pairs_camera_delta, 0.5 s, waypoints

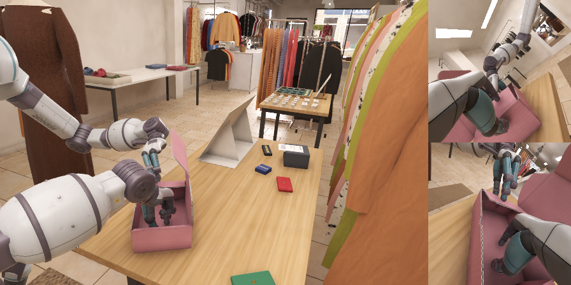R -161 255 823, 5 93 35, 36 -35 87, 21, tips 22 29 153, 22 87 155, 8 54 93. L -203 134 932, 23 95 -22, -3 23 97, 32, tips 21 -22 153, 21 -95 155, 9 -54 93. Base. Camera 581, 4 -92 -38

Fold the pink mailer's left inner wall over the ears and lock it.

R: position x=+0 y=+12 z=+4 rotation rx=+0.2 ry=-0.5 rz=-0.2 grip=-1 thumb thumb_x=-4 thumb_y=+2 thumb_z=+0 index index_x=+0 index_y=+1 index_z=+0 middle middle_x=+0 middle_y=+0 middle_z=+0 | L: position x=+4 y=+12 z=+2 rotation rx=+14.2 ry=-2.9 rz=+1.2 grip=-3 thumb thumb_x=+0 thumb_y=+1 thumb_z=+0 index index_x=+1 index_y=+7 index_z=+0 middle middle_x=+0 middle_y=+0 middle_z=+0 | base forward=+0 left=+0 turn_left=+0.0
